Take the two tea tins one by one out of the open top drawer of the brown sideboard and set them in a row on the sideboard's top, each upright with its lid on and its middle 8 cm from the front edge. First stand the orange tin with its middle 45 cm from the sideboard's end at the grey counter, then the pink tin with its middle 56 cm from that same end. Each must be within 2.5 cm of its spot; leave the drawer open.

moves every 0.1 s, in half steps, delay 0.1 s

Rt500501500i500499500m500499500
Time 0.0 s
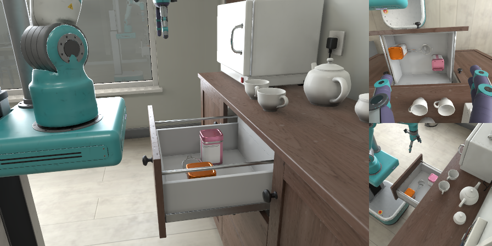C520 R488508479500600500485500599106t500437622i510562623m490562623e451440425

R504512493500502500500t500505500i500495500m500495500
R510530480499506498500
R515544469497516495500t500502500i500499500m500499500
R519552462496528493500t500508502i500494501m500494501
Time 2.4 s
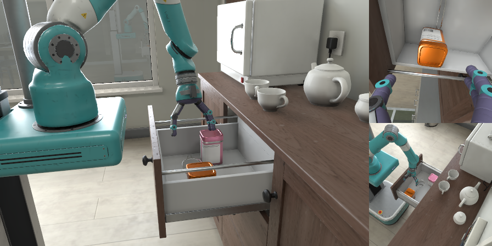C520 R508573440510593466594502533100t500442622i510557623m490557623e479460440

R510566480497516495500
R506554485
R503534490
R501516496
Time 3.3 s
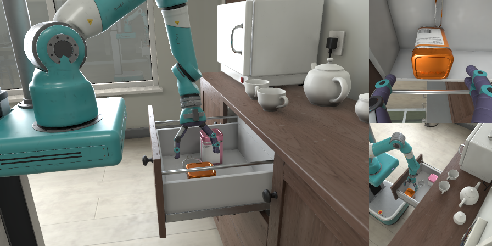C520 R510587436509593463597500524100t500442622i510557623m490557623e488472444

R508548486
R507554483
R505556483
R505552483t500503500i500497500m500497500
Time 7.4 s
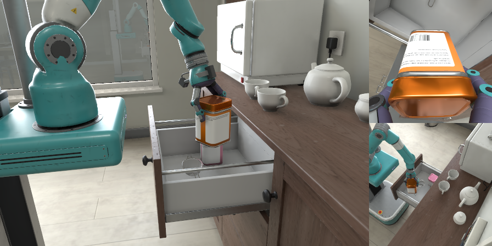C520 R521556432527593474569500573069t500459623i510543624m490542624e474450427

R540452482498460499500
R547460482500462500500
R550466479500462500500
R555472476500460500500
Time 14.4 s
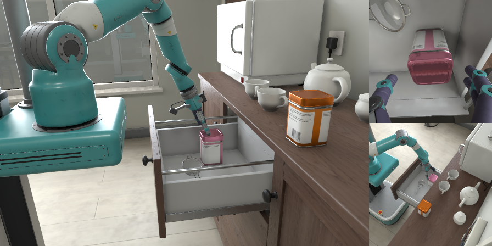C520 R519591494537593505486500599097t500444622i510555623m490556623e477483461

R520554502
R520552502t500503500i500497500m500497500
R516544502t500506501i500497501m500496501
R510532503t500503500i500497500m500497500
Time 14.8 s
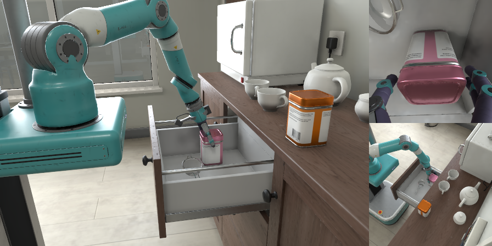C520 R523603494537593505486500599094t500445622i510554623m490554623e480493463

R506516502t500505501i500497501m500496501
Rt500499500i500499500m500499500
Rt500504501i500497501m500496501
R500500500t500500499i500499499m500499499
Rt500503499i500497499m500497499
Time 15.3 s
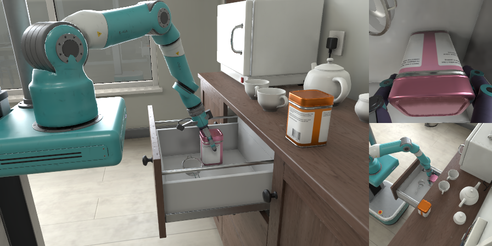C520 R524606494537593505486500599086t500450623i510551624m490550624e482498463

Rt500502499m500497499
Rt500503500i500496500m500496500
Rt500503500i500495500m500495500
Rt500503500i500495500m500495500
Rt500503500i500495500m500495500
Rt500503500i500495500m500495500
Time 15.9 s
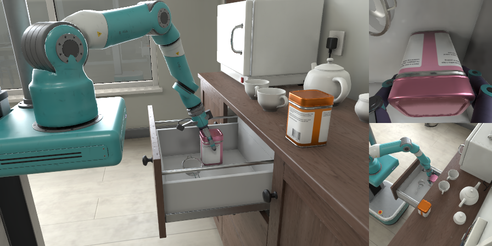C520 R524606494537593505486500599076t500454622i510545623m490544623e482498463

Rt500503500i500495500m500495500
Rt500498500i500499500m500500501
Rt500504500i500496500m500496500
Rt500512500i500492500m500491500
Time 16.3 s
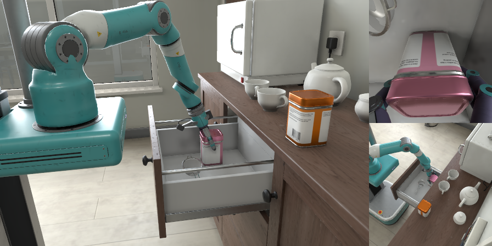C520 R524606494537593505486500599073t500454622i510542623m490542623e482498463

Rt500519500i500487500m500486500
hold
Rt500517499i500485499m500484499
Rt500516499i500484499
hold
R500498500
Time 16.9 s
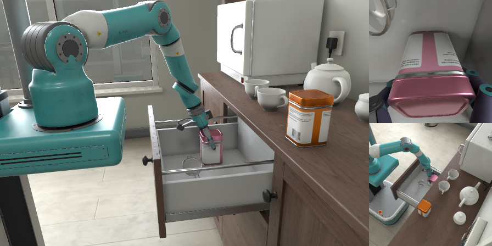C520 R524606494537593505486500599068t500458622i510541623m490541623e482498463

R500494500
R500486500
R500478500
R500474500
R500470500
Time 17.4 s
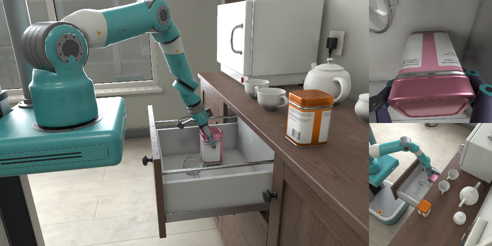C520 R524603494537593505486500599068t500458622i510541623m490541623e481496463

R499480498
hold
R500498500
hold
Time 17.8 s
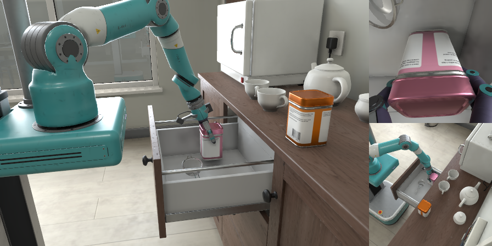C520 R524599494537593505486500599068t500458622i510541623m490541623e481492462

hold
R490478497
R483454495
R475426485
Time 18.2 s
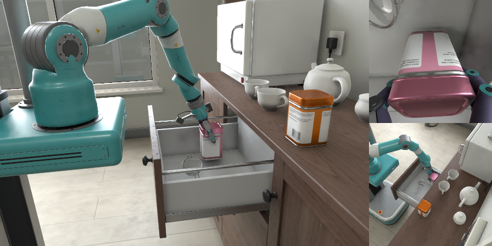C520 R524598494537593505486500599068t500458622i510541623m490541623e480491462

R477412473
R485406452
R493408436
R504416422
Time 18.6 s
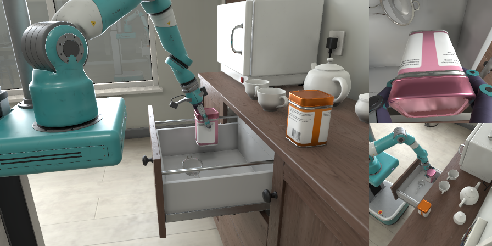C520 R519581489537593506486500599068t500458622i510541623m490541623e476474456

R514424415
R520430408
R523432407
R523432407
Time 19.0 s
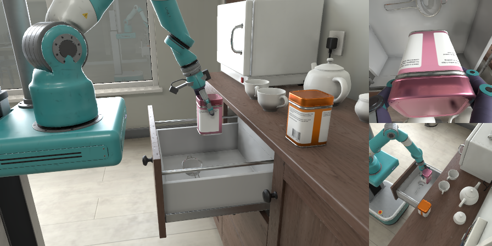C520 R521565472537593506486500599068t500458622i510541623m490541623e474458442

R525434405
R533436407
R546438413
R565444427498500499500
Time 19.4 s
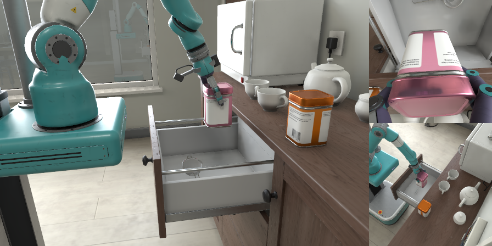C520 R527552453537593506486500599068t500458622i510541623m490541623e471448427

R584452441
R599468460
R610482480
R610494492
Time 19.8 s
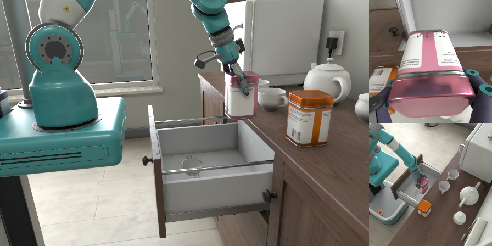C520 R542542441537593506486500599068t500458622i510541623m490541623e474448419

R604502499
R589512503
R572522502
R543528502
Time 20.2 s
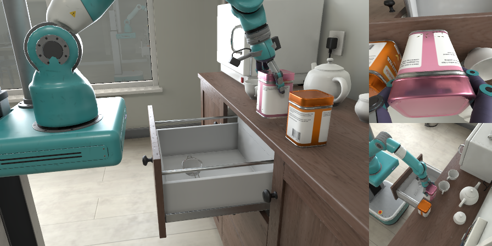C520 R563542440536593505486500599068t500458622i510541623m490541623e488458420

R518532501
R504526501
R500520500
R498510499
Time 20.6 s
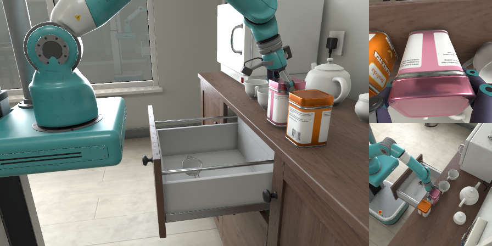C520 R569548440537593505485500599068t500458622i510541623m490541623e493464421

hold
R500502500
hold
Rt500512500i500488500m500488500
Rt500504500i500496500m500496500
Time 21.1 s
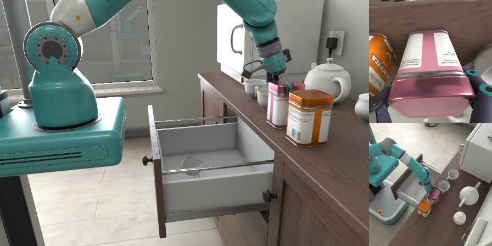C520 R569550440537593505485500599070t500457622i510542623m490542623e493464421

Rt500499500i500501500m500501500
Rt500498500i500502500m500502500
Rt500497500i500503500m500503500
Rt500496500i500504500m500504500
Rt500494500i500506500m500506500
hold
